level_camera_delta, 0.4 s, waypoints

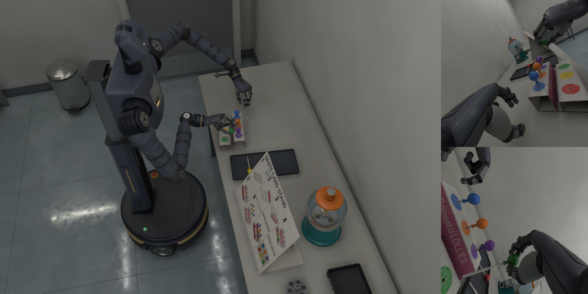R -36 1545 1357, 71 55 -44, 70 -59 39, 20, tips 14 30 124, 24 64 125, 6 66 125, -10 43 56, -22 41 51. L 31 1619 1614, 10 92 -39, -55 38 75, 42, tips 15 -18 124, 23 -76 125, 7 -75 125, -10 -40 66, -21 -39 59. Base. Camera 2453, -4 78 63, 100 6 0

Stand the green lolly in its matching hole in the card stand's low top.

R499518503499499499485t501517495i499492497m500491496r500500500l501499501 L500500500500500500499t500500500i500499500r500500500l500501500
